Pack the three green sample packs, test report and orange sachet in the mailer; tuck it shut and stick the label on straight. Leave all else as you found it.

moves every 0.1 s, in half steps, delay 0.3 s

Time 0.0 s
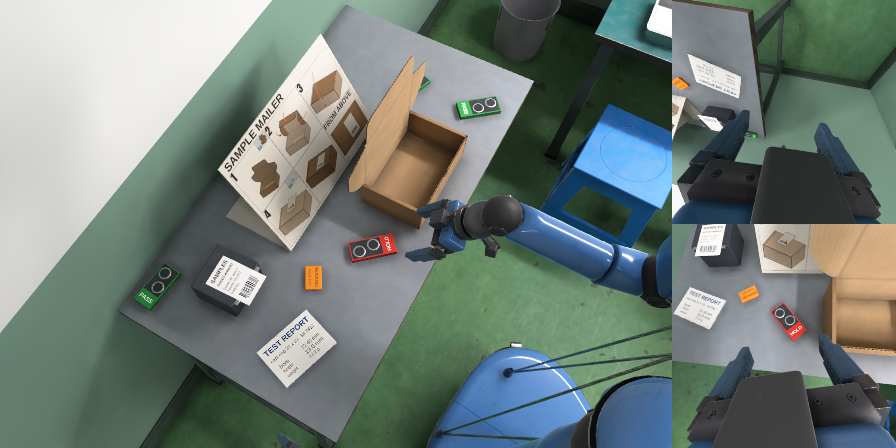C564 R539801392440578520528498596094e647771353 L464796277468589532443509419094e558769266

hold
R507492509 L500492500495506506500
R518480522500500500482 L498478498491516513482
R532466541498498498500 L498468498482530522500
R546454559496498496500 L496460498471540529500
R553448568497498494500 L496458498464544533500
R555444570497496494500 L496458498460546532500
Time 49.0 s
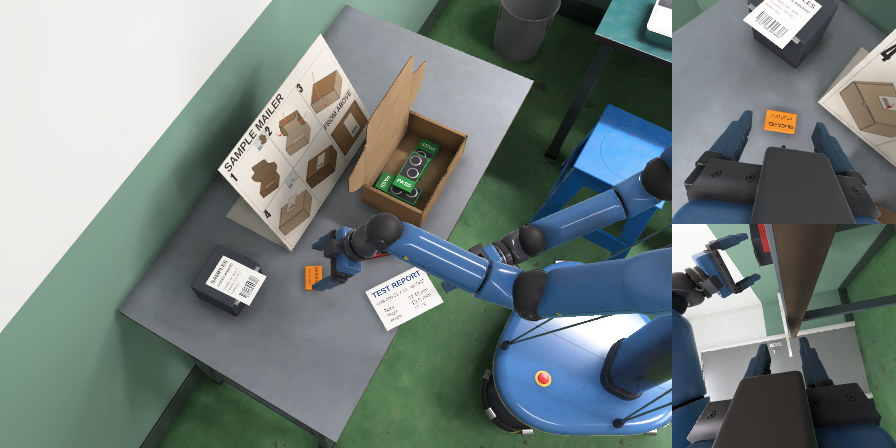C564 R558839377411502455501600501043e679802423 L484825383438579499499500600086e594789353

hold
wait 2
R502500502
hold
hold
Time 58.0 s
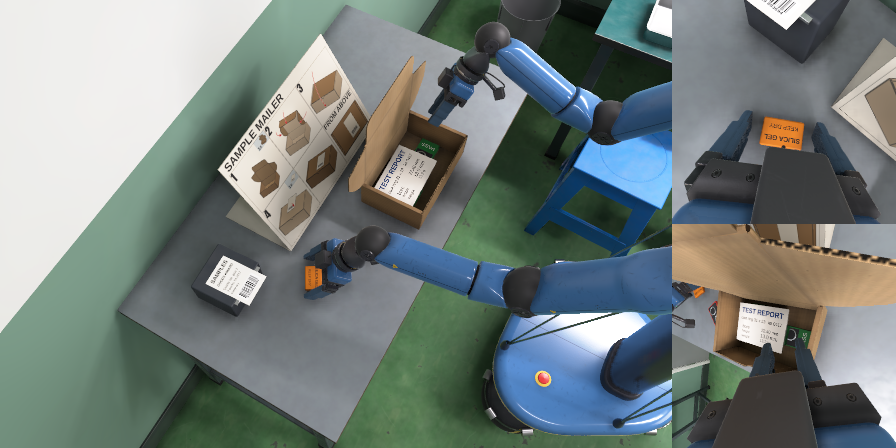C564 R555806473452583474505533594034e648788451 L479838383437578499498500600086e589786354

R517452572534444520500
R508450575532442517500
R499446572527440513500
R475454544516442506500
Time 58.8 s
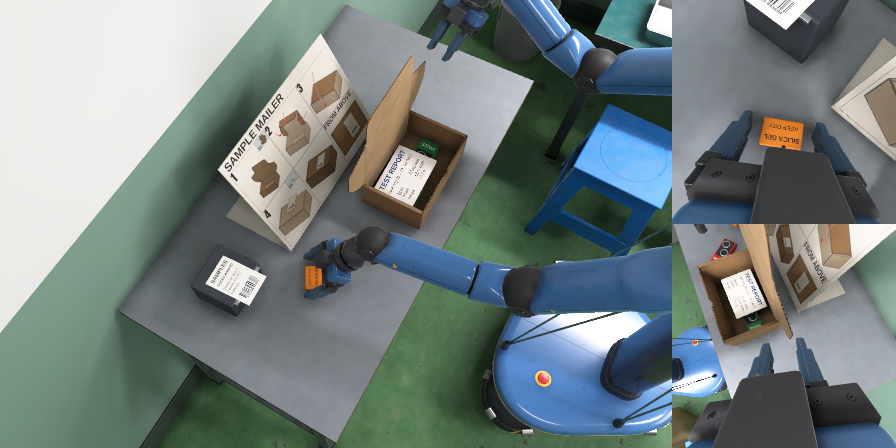C564 R556784501456582464425488565035e639770473 L479838383437578499498500600086e589786354

R493496493493492491500 L502498500500500502466
R498496498496498496500 L502498500
L502500500500500500500
L500500500
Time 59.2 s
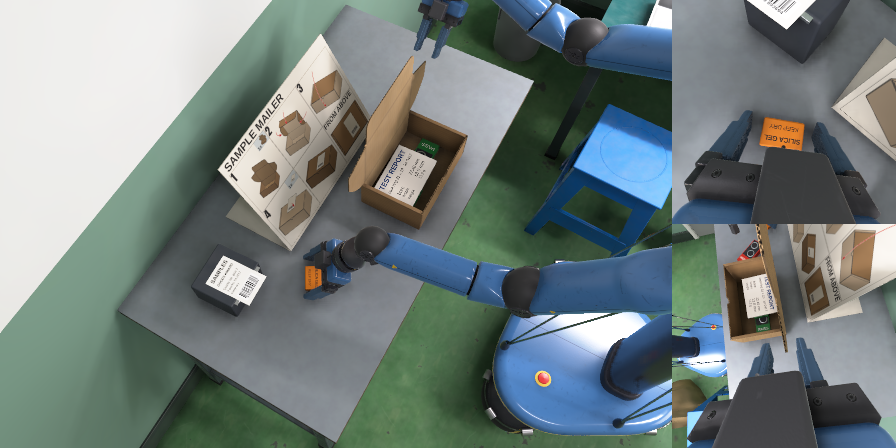C564 R550782499470582451414499551035e629753478 L479839383437578499498500600086e589787354

hold
hold
hold
hold
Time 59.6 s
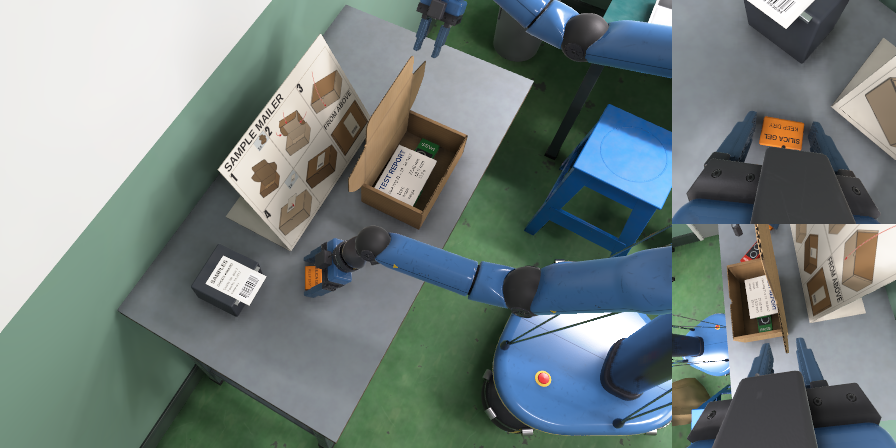C564 R550782499471582451414500551035e628750479 L479839383437578499498500600068e590787354

L500498500
L500484500
L500466500500500500496
L500456498
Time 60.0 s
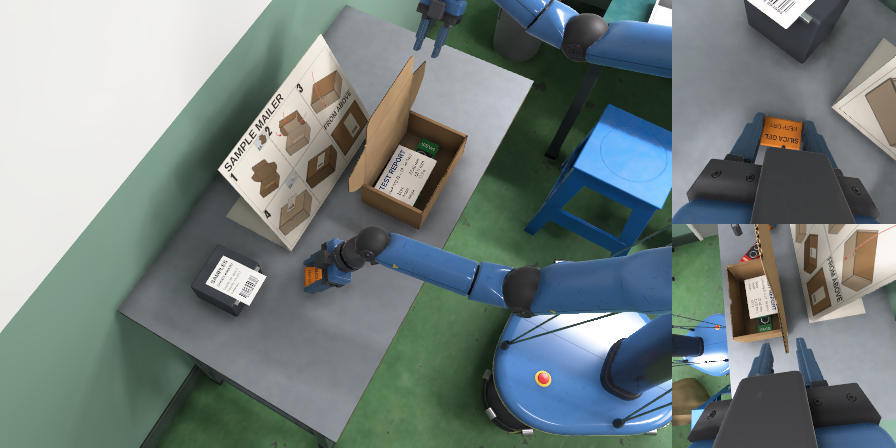C564 R550782499471582451414500551035e628750479 L479839383437578499498500600056e590787354

L500452498
L500460500
L500472500
L500486500
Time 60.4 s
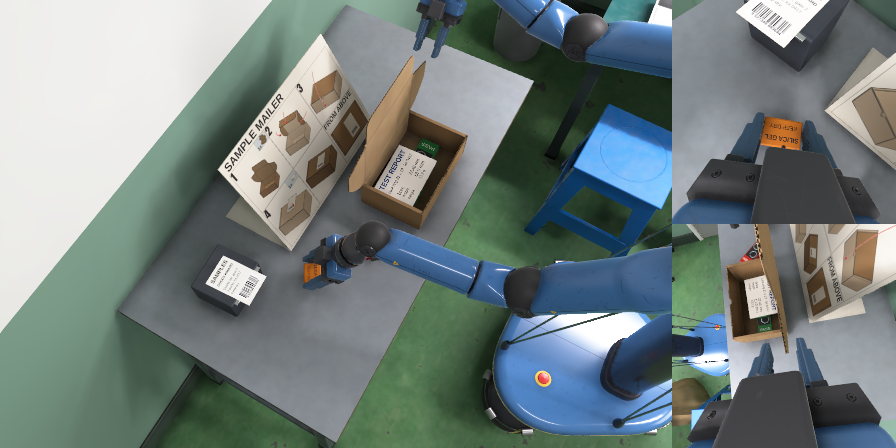C564 R550782499471582451414500551035e628750479 L479831383437578499498500600055e590787353

L500496500
hold
hold
hold
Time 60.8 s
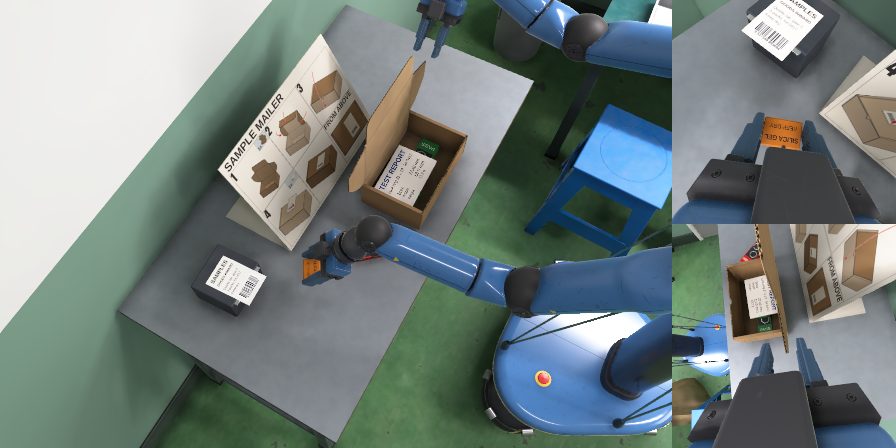C564 R550782499471582451414500551035e628750479 L479826383437578499498500600055e590787354

hold
L500498502
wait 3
L519490510500504500500
L538480526500510500500
L558470544500518500500
L572464560500524500500
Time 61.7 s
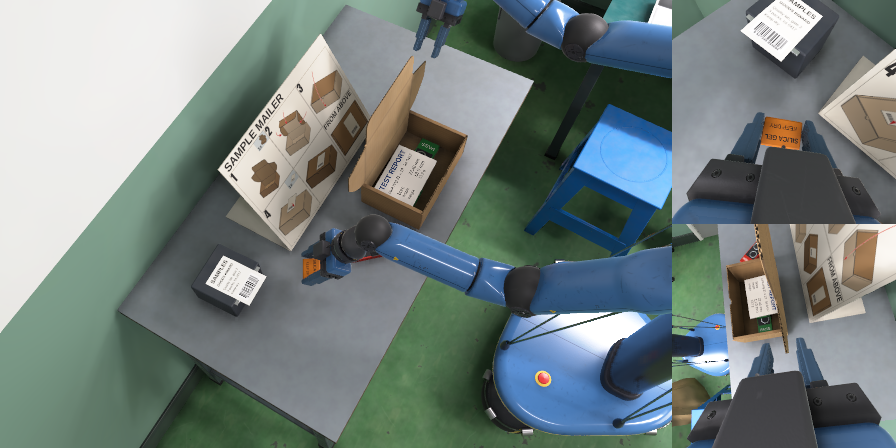C564 R550782499471582451414500551035e628750479 L479826383437578499498500600055e589786354

L579466574500530500500
L580472583500534500500
L577476588500536500500
L577480592500538498500
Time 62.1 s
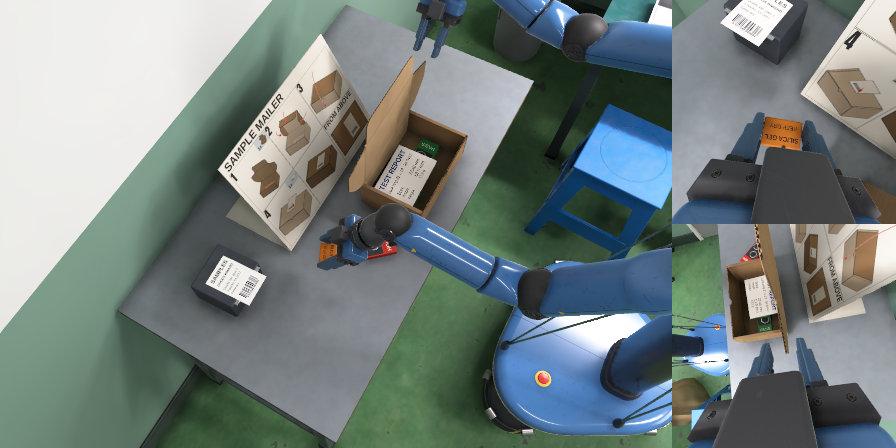C564 R550782499471582451414500551035e628750479 L488821390437578505508500600055e598791354

L575482594500540498500
L575484594500540500500
L575486596500538500500
L575490596500536500500
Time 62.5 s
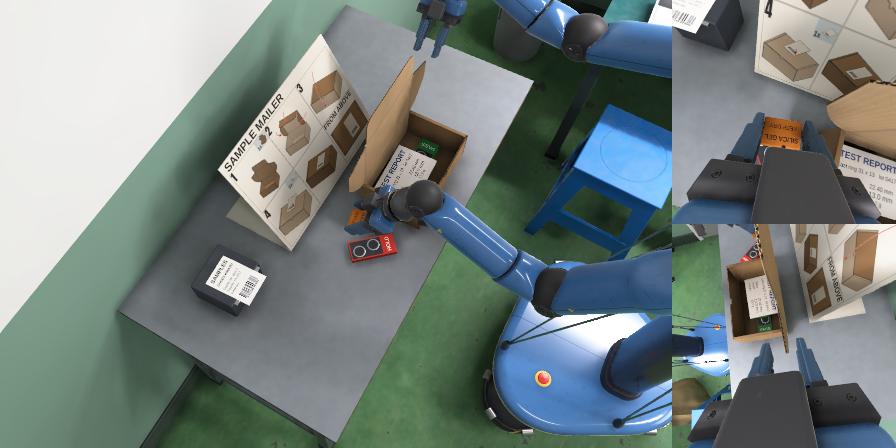C564 R550782499471582451414500551035e628750479 L508814412441578523537500593055e605794356

L575498596500534500500
L573510592502532498500
L561532575502524498500
L544552557500518500500
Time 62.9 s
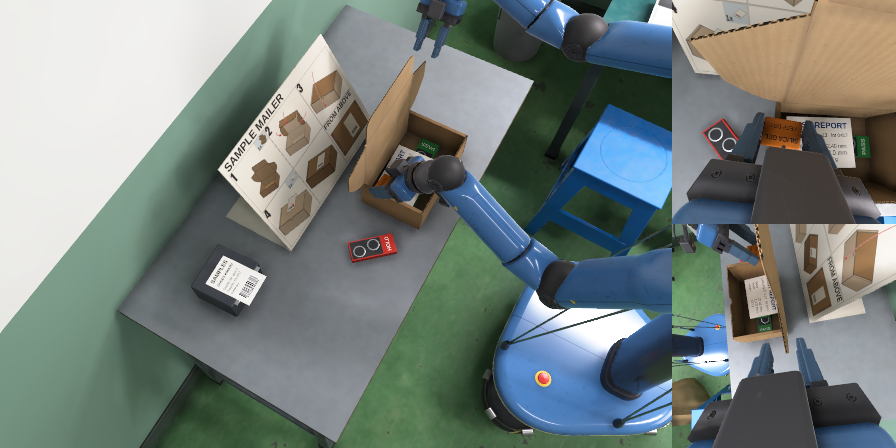C564 R550782499471582451414500551035e628750479 L524812433450578539562501578055e609794360

L525560531500510500500
L509558509
L502544498
L500528498500500500520
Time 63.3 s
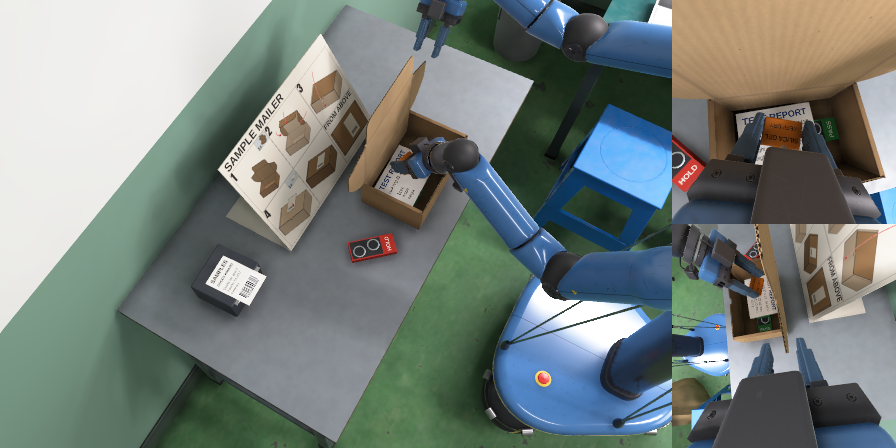C564 R550782499471582451414500551035e628750479 L538818450459578547576500565055e612794364

L500514498
hold
hold
hold
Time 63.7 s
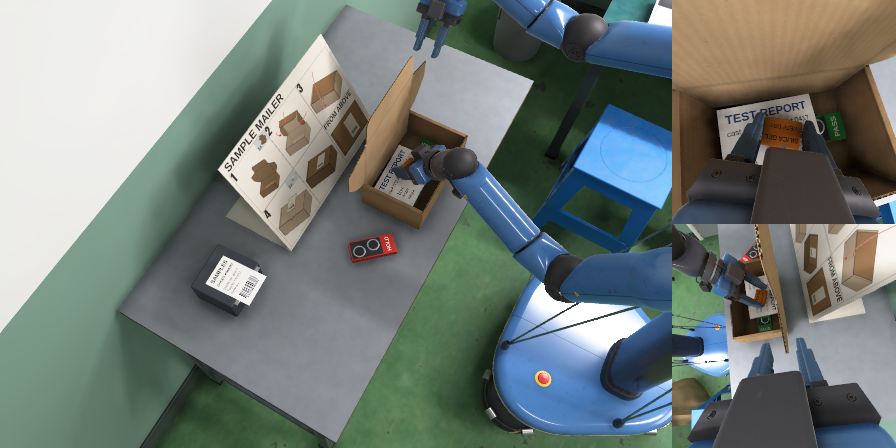C564 R550782499471582451414500551035e628750479 L539828451460578548577500564055e614795363

hold
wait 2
L500478500
L498454500
L495430491500502500500
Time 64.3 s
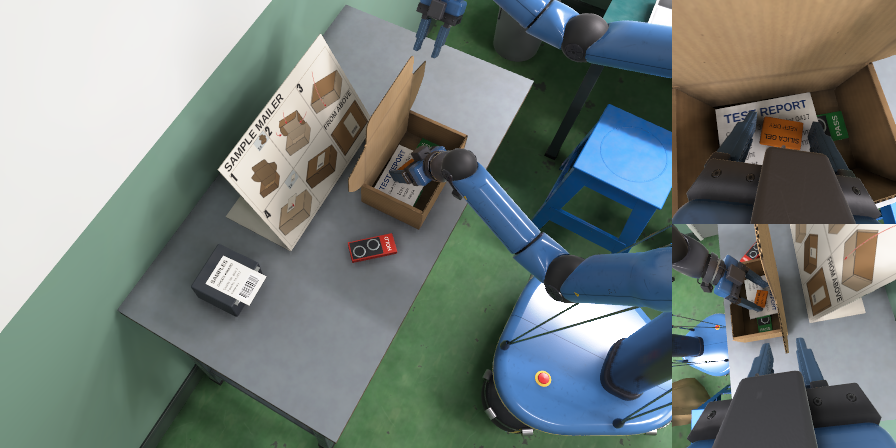C564 R550782499471582451414500551035e628750479 L539829451460578548577500564075e614795363

L490412481500504500460
L480406464500510500460
L468414444500520498460
L461424430498532498500
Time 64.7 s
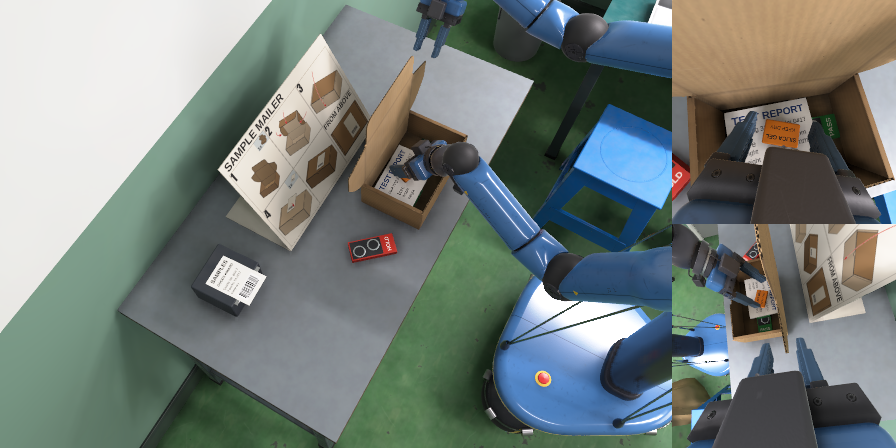C564 R550782499471582451414500551035e628750479 L538820451460578548577500564075e612794364

L460432423496544500462
L458440423496554500500
L455446425496562498500
L455452433496566498500
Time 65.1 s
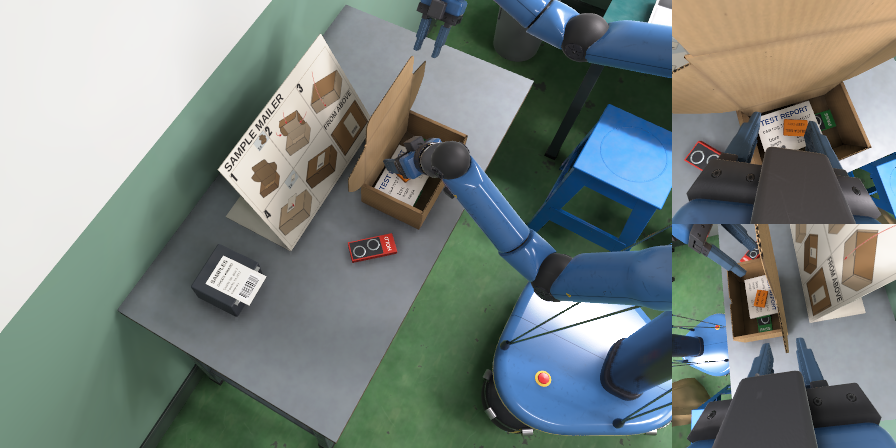C564 R550782499471582451414500551035e628750479 L532800439468578554586500551057e605792362

L451456445496566500500
L442462462496564500500
L436470481496560500500
R500500500 L443482502496550502500
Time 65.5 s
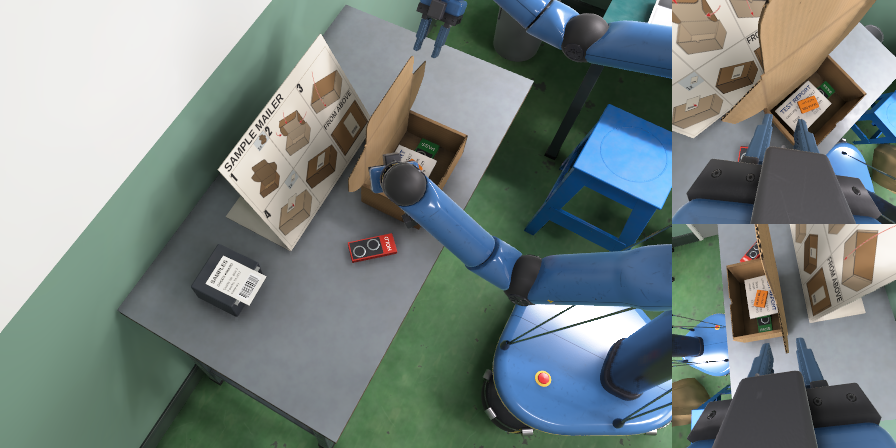C564 R550782499471582451414500551035e628750479 L523788423495580560600500508033e587783359

L454492517498540502500
L468498519498528502500
L480500514498516502500
L491500507500508502500
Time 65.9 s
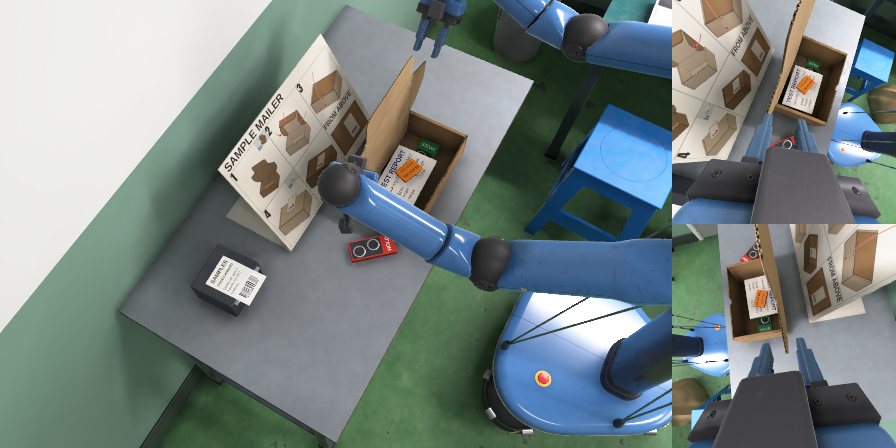C564 R549782499471582451414500551035e628750479 L510782419522581554593499463033e567763361

hold
hold
hold
R495514491 L505516509
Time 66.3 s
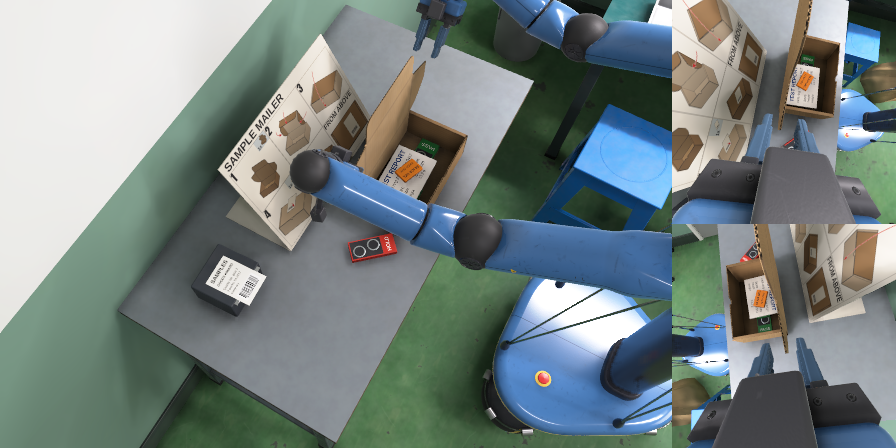C564 R550782499471582451414500551035e628750479 L505782422530582549586499449033e560749364

R490530483 L510532519
R490536479 L512538521
R488534479 L512536521500498502500
R488532479 L512532521
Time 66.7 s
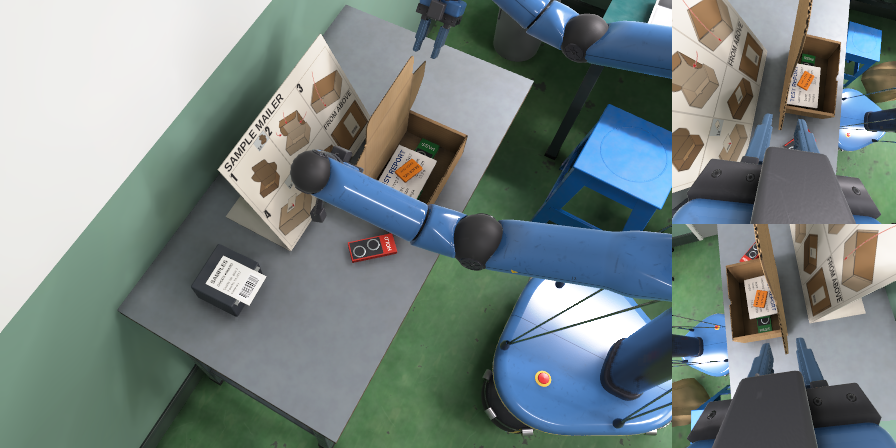C564 R549783498471582451414500551035e628751478 L505783422529582550586500449033e561750364

R492528481500498500472 L510526517500500500473
R497516490 L507514509500500500500
hold
hold
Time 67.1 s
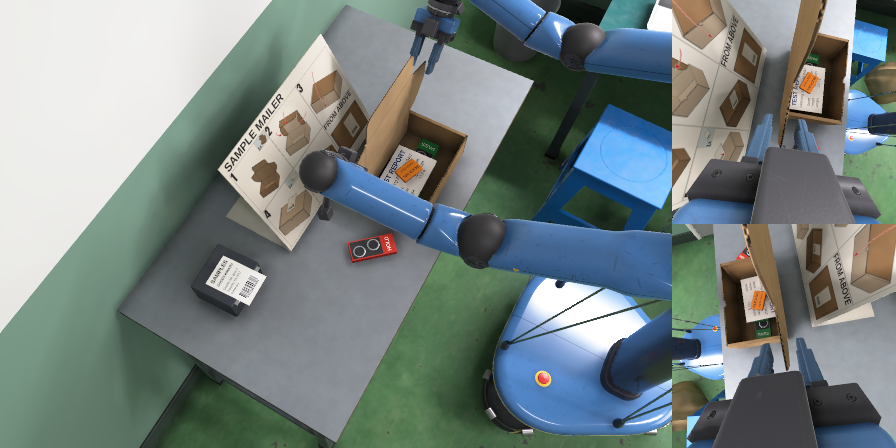C564 R547790494471582451414500551035e627754475 L507790427528582550587500450033e564753367

hold
hold
hold
R500498500500500500497
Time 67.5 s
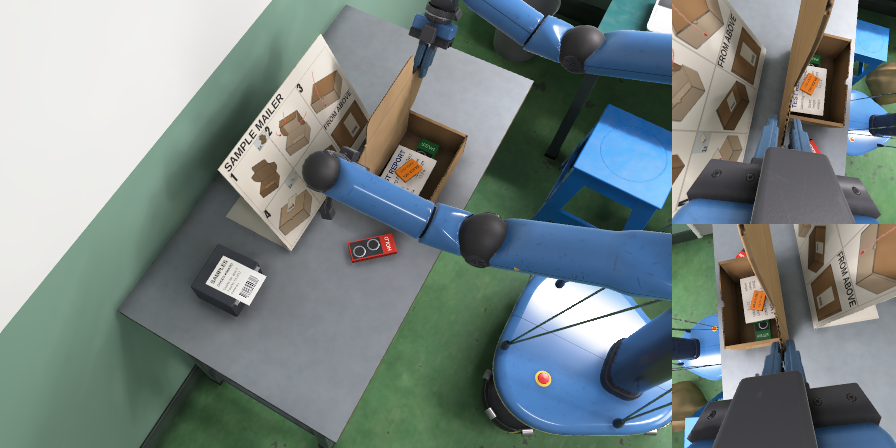C564 R546793492472582450413500550009e627754475 L508793429528582550587500450020e564754367

R500498498500502500500 L500500498500498500497
R502498496500512500500 L504500498500488500500
R507498495500524500500 L508500497500476500500
R509500491500536500500 L513500495500466500500
R511498489500544500500 L515500495500456500500
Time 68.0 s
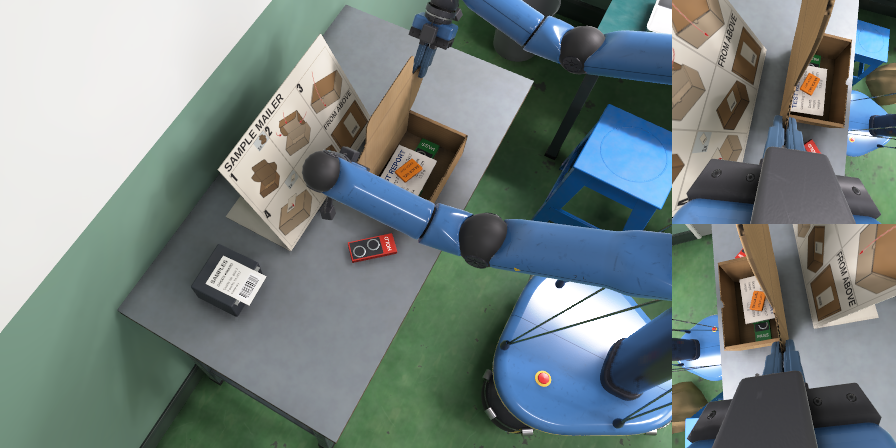C564 R546793492471582451414500552007e627755475 L508793428527582550588500452007e564754367

R512498485498548500500 L517498496500452500500
R510500485498548502500 L518498498500452500500
R508500485500548502500 L518500502500452500500
R506500484500548500500 L518500504502452498500
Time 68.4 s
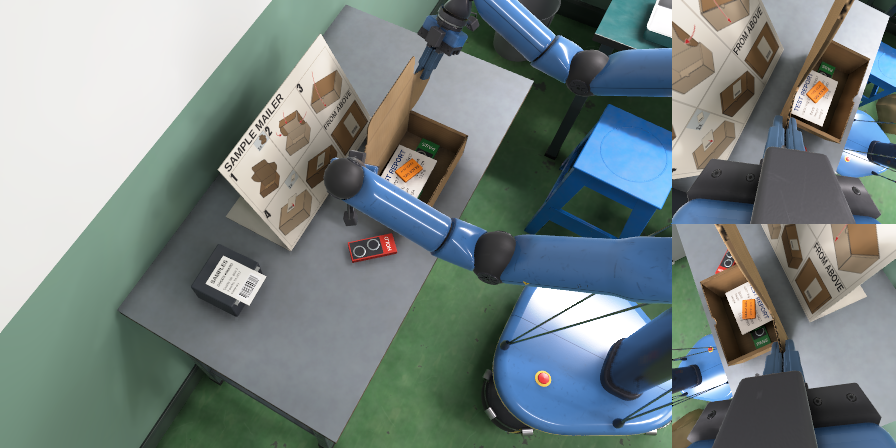C564 R548793491460582460430500571007e634767470 L510793428514582555597500474006e572767364

R504500482498548500500 L518500504502452498500
R502500482498548500500 L517500506500452500500
R502500482500550500500 L515500508500450500500
R500500482500550500500 L515500510500450500500
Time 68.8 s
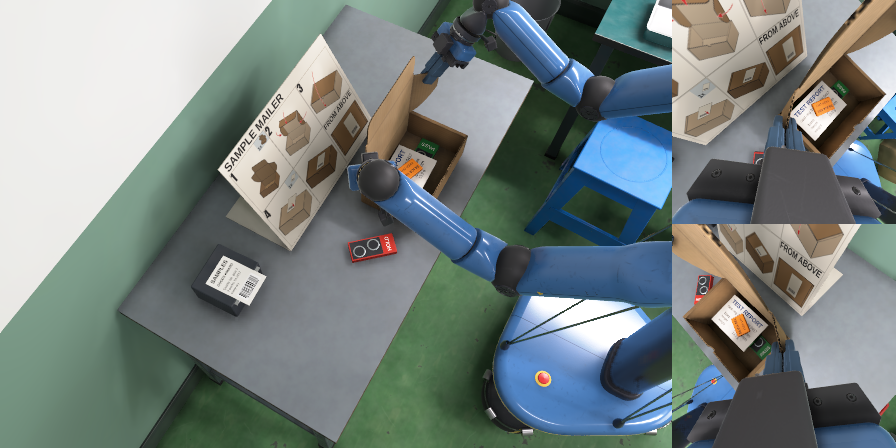C564 R550793488446582480465500594007e641779461 L514793427491582556599500516006e583779362

R500498482500548500500 L515500510500452500500
R498498484500548500500 L513500509500452500500
R496500483500548500500 L513500511500452500500
R496500483500548502500 L515500512502452500500
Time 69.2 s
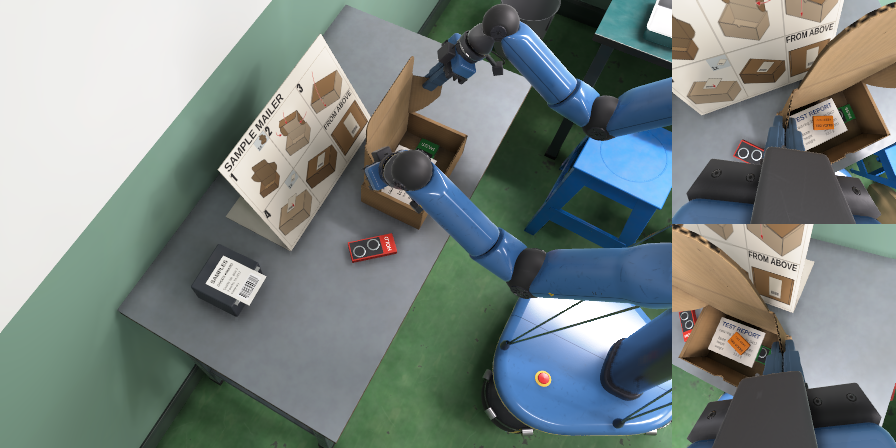C564 R550793484443582501502500600007e645785453 L517793428470582549586500552006e592785363

R498500482502548504500 L517502510504452504500
R502502480505546511500 L519504508507454509500
R512510477512536523500 L526510501514464520500
R525516476517524534500 L533518491521476530500
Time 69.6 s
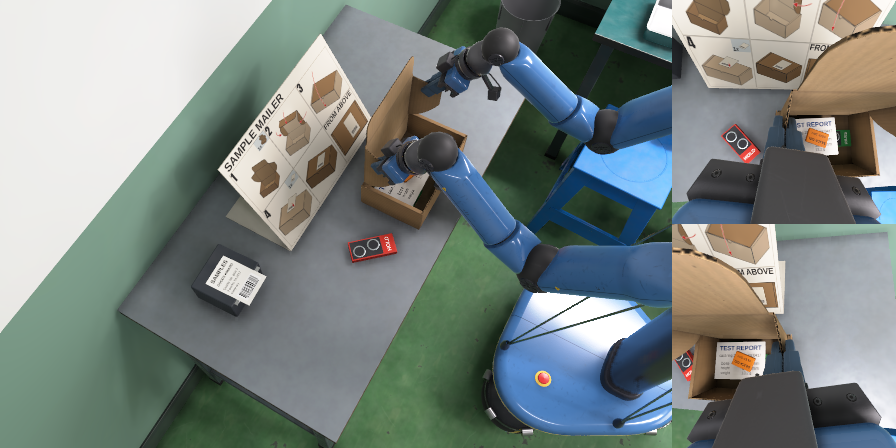C564 R550793481446581522538501592007e645788446 L520793430454582535561500579006e598788366

R531524477520514538500 L536526486524486537500
R530528479524506541500 L534530483524494541500
R530534481526502543500 L530536483524498543500
R528536485526500543500 L528538483524500543500
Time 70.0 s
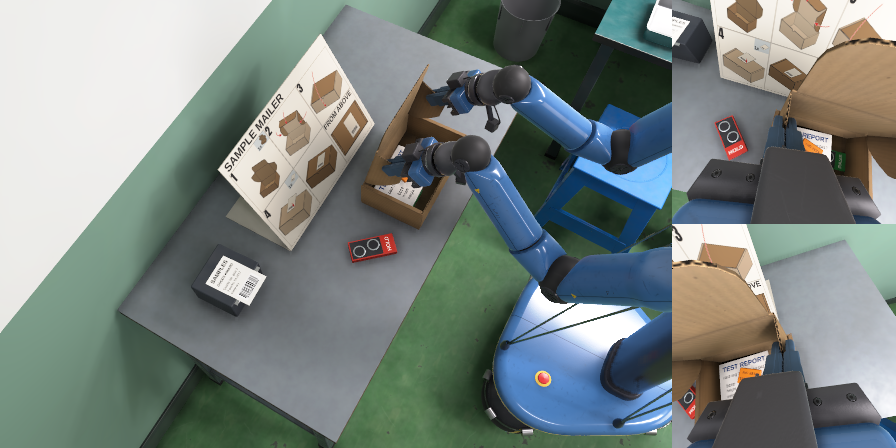C564 R554796476439567542559503581007e655794437 L526796429433567532540497591006e611794362

R524538486526500541500 L524540486524500541500
R519538488524500539500 L519542490524500541500
R513536489519498532500 L517538494519502534500
R509532493516498524500 L512534497513504526500
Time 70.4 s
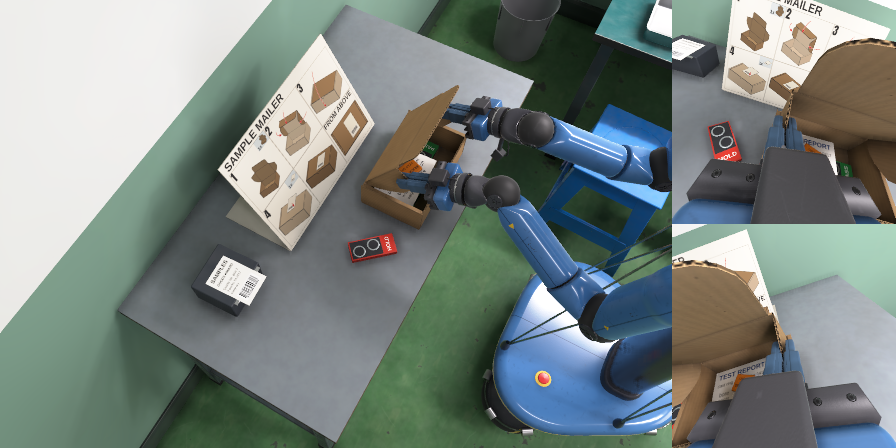C564 R561802472423535554559508580007e679802429 L533802425415536539540493592006e629802344

R507526495514500522500 L508530499512502523500
R504524496512500519500 L506528499510500519500
R502520496509500515517 L504524500509500515517
R500512496505500511500 L502516502505502511500
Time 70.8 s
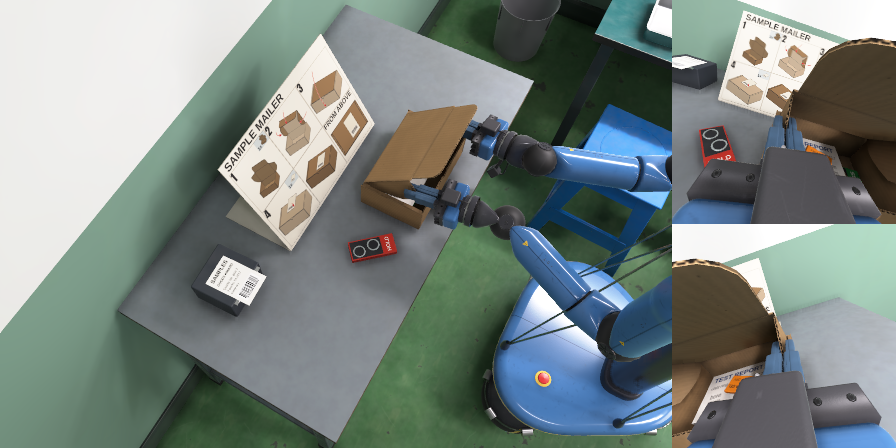C564 R564809470418508556557509582007e691803427 L536809423410509543542490590006e637803335

L502508504502502504500
hold
hold
hold
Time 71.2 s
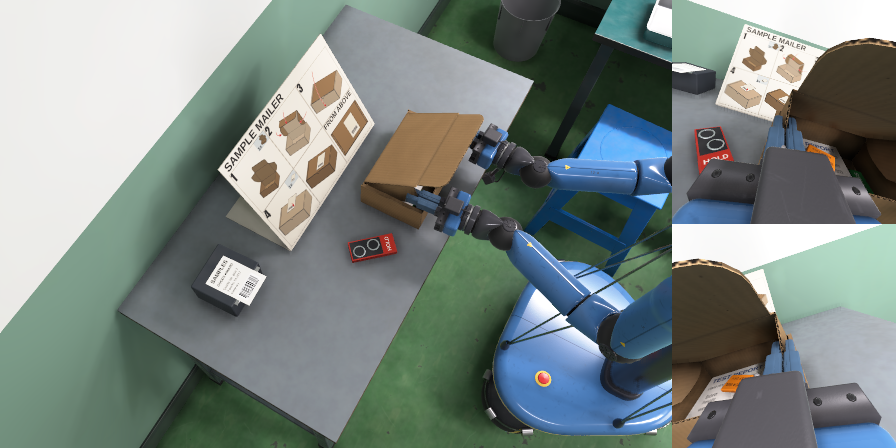C564 R565813470417497556556510582007e692803427 L537812423410497544544490589006e638803334

hold
R511500493 L511500495
R526502483 L528502487
R537502476 L540500480
R541498472 L545500476
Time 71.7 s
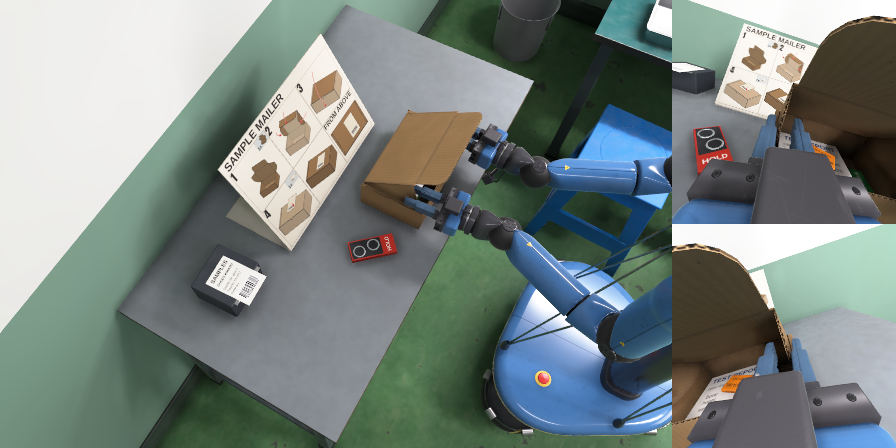C564 R564813470417497556556510582024e691803427 L537813423410497544544490589024e638803334

R537498474 L538500480
R528500481 L530500483
R517502490 L519500492
hold
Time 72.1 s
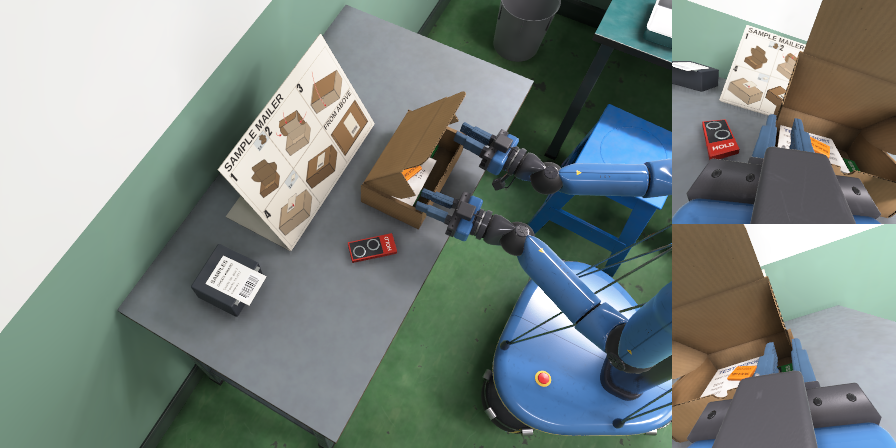C564 R572813465417497556556510582024e699803427 L545813420410498544544490589023e642803328

L500500500
hold
hold
R500492498494496501500 L489500491499502494500
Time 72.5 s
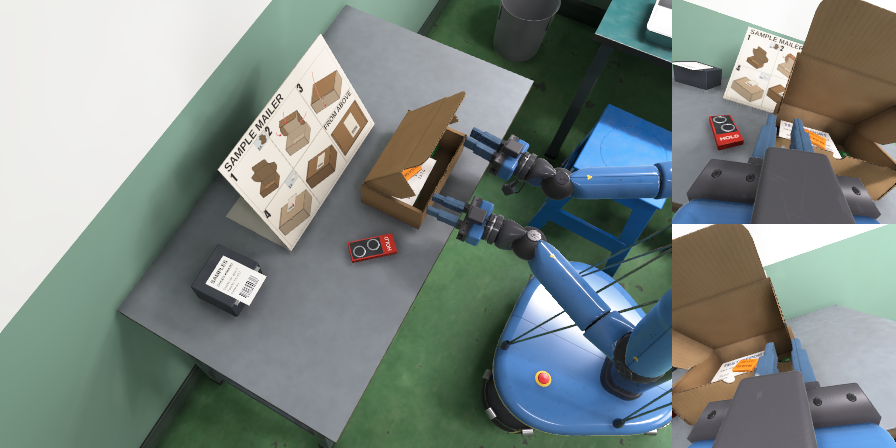C564 R576813462417497556556510582024e703802427 L550813417410497544544490589023e644802324

R500482496485490507500 L476502479495504485540
R500478496481488508500 L473500473492504481540
R500480496479488506500 L475500473492504481540
R500480496479488506500 L476500475492504481540
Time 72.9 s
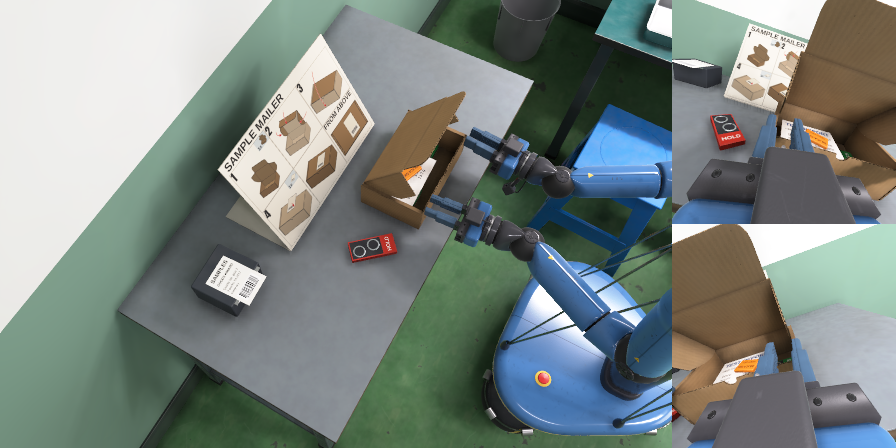C564 R576812462416498554554514583024e704802427 L548814416411501545544489589023e644802324

R500480496479488508500 L476502477492504481540
R500480496479488508533 L476502477492504481540
R500480496479488506500 L476500477490504479540
R500482496479488504500 L478500480490506479531
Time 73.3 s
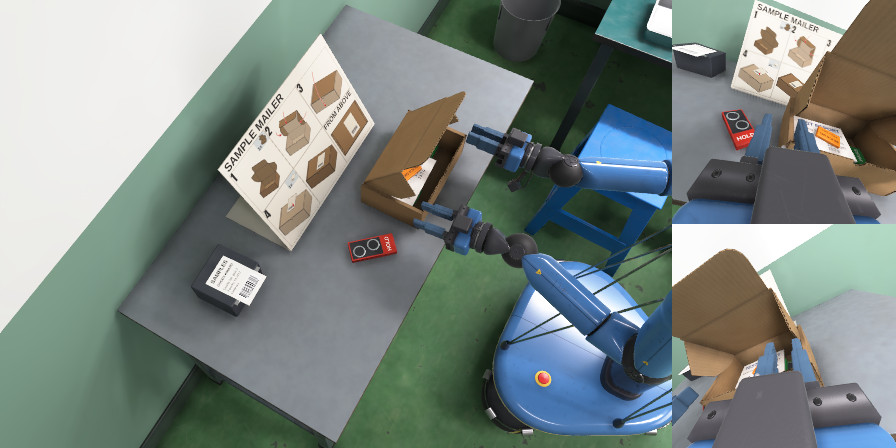C564 R576808461411501546545530584024e707802426 L542814410413517547545488588041e647802324

R502484496478488504500 L480502482490506481500
R502482496478488504500 L480502482490504481500
R500482496478490504500 L480502482490504479500
R500482496477488506500 L478500484490506479500
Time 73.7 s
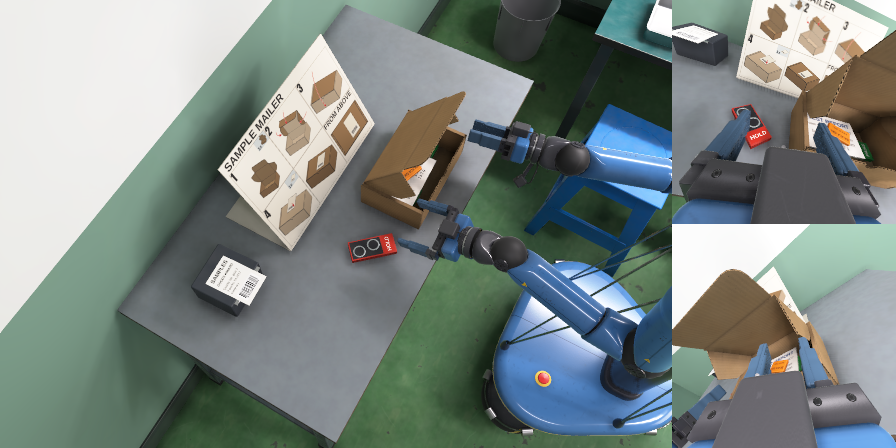C564 R576804460407505538535546582049e709801425 L537814405419533549547486587094e647802327

R500482496476488504500 L475498487488506479500
R500480496472488501500 L473496493486504478500
R499482494472486501500 L472496495486504476500
R499482494472486501500 L474496495486504476500
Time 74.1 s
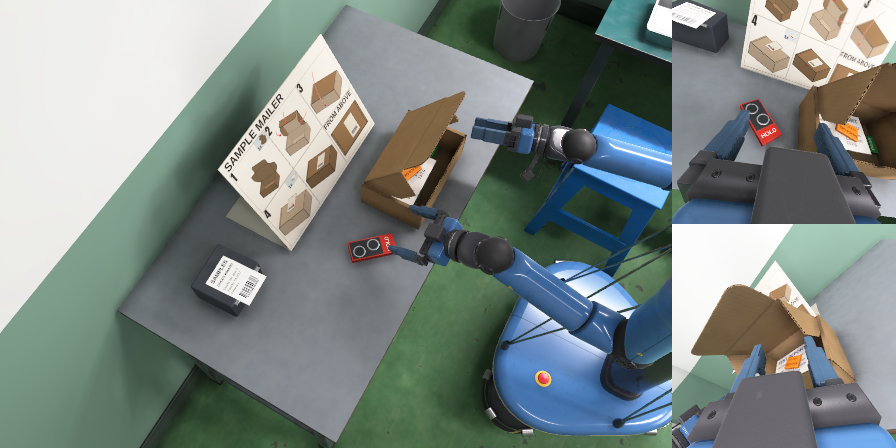C564 R576800459404507528527561575057e710801423 L532814401428549549548486586094e642803331

R501476492464484500500 L479496510485504474500
R501466490448478497500 L490498541479506470500
R503458490438474494500 L498504554479506470500
R503456490435474489500 L502516542484504478500
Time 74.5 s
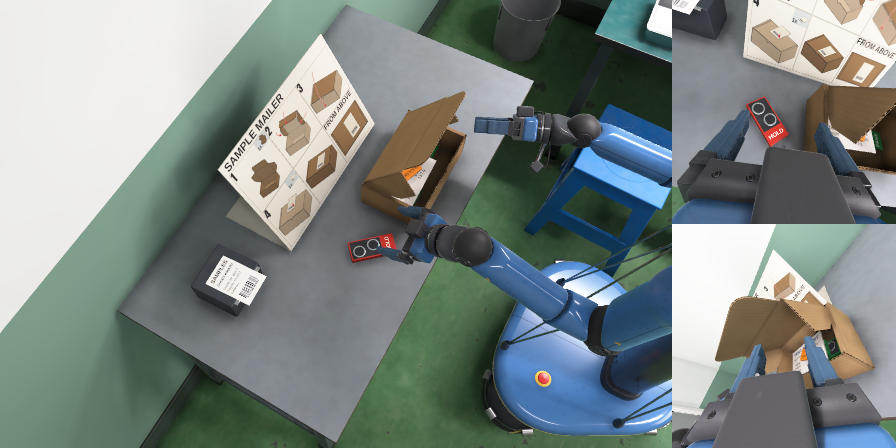C564 R576796458402511518520574564057e708801422 L527814400438563546549486586094e630803338

R501456490435476483500 L502526524491502489500
R501454490436476477500 L501526508
R501454494437478471500 L502518500
R496454500439480466500
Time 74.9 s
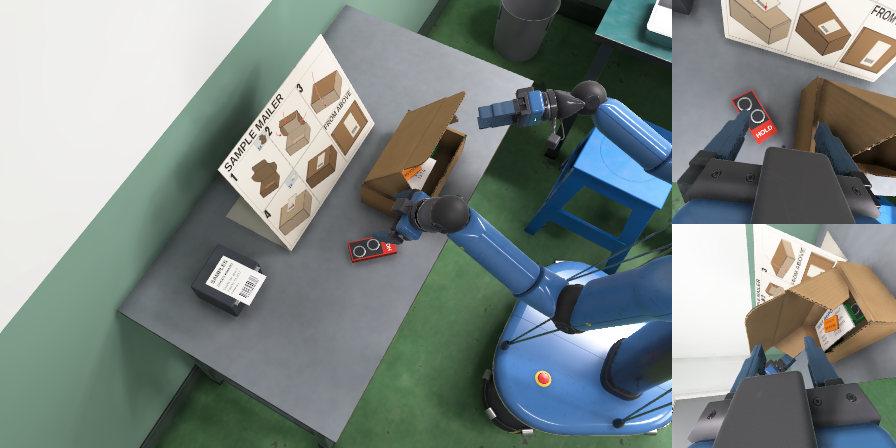C564 R577786456403520490517596523057e700803423 L525816410455581537550488586094e615799348

R489456507442482462500
R480464518446482458500
R475476524454486461500
R475490524465490466500
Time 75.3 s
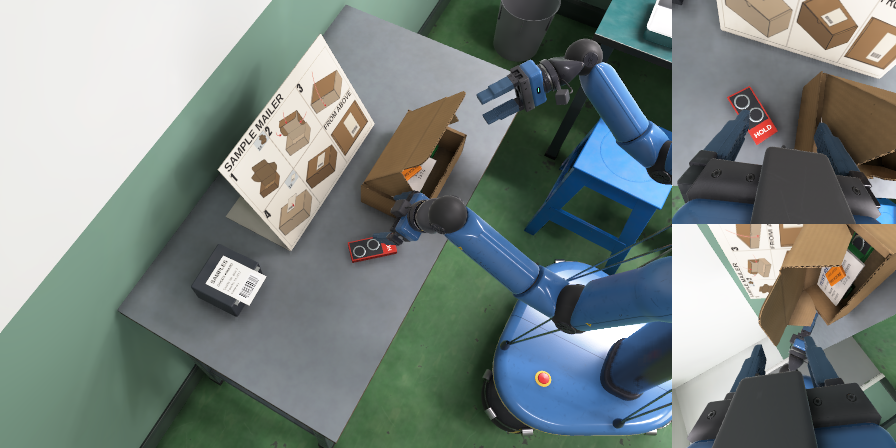C564 R577776455412530463539591482057e683802434 L526819410455581537550488586094e615799349

R480498518476492475500
R484498514488496485500
R491500509493498489500
hold
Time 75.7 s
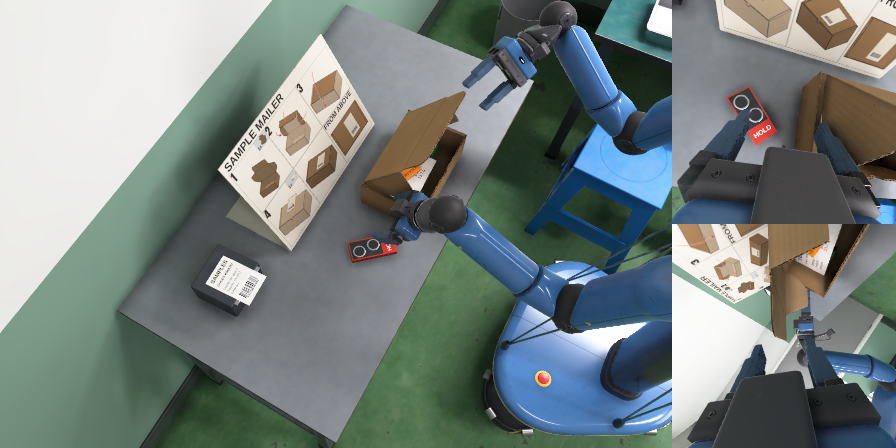C564 R572772459425537445562569463057e666796450 L526819411455582537550488586094e615799349

hold
hold
L500502500
L500504500
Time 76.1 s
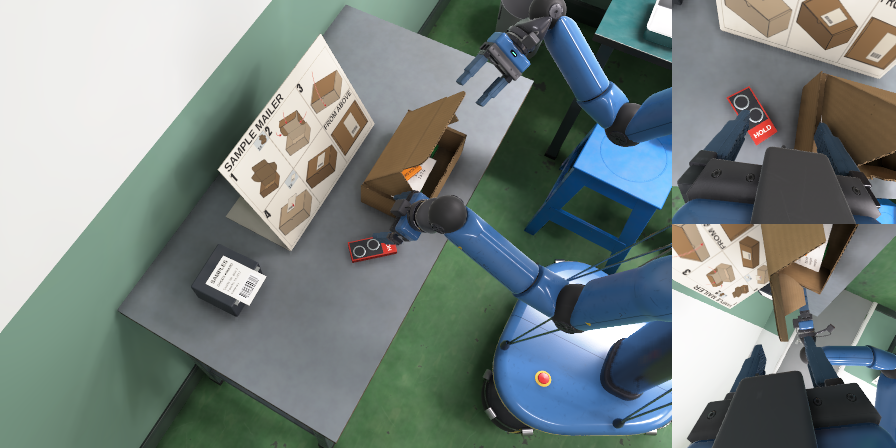C564 R570772461430540440569560460057e661793454 L526819410455581537550488586094e615799349

L500506500
L500506500
hold
L500506500
hold
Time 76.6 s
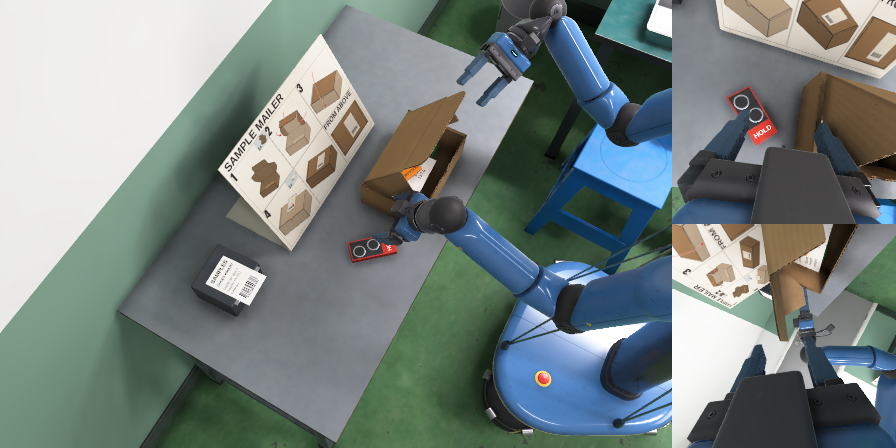C564 R570772461430540441569561460057e661793453 L525820410455581537550488586094e615799348

hold
R487506493 L500508500
R474512481
R468516477 L500510500
R468516479
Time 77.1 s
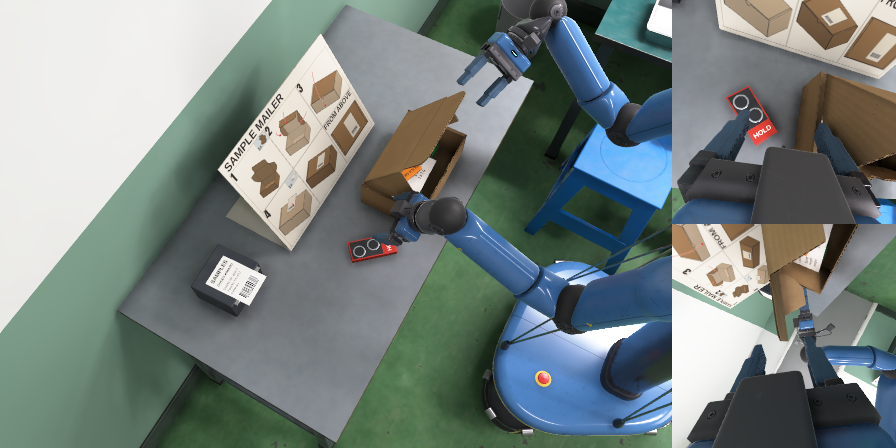C564 R570772461430540441569561460057e661793453 L525820410455581538550487586094e615799348

R470514481 L500512498
R476512483500500498460
R487508491498500498460
R494502497500500500460
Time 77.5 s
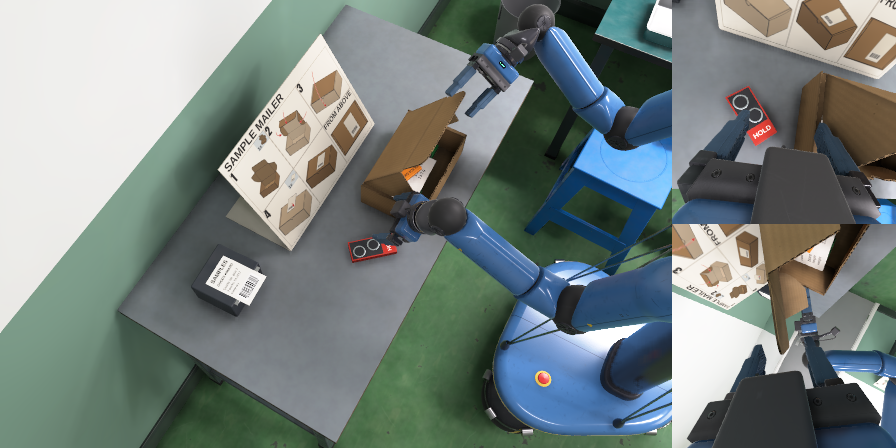C564 R564775456430540440569561460057e660793451 L525820411455581538550487586094e615799348

hold
L500512500
R500500502500500500462
hold
